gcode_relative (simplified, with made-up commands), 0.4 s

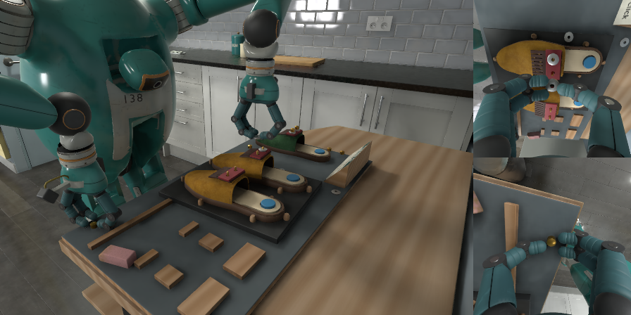R 264 -258 812, -3 2 -100, -97 -24 3, 16, tips 0 -17 129, 12 16 131, -12 16 130. L 439 66 934, -1 -1 -100, 100 4 -1, 11, tips 0 16 129, 12 -13 131, -12 -11 130. Base. Camera 778 -489 1192, -53 73 -43, 81 58 0

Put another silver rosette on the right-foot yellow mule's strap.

T1 G91 G1 X0.0 Y0.0 Z0.0 A0.0 B0.0 C0.0 S16.9
T2 G91 G1 X-2.0 Y0.1 Z-0.4 A0.0 B0.2 C-0.3 S0.0
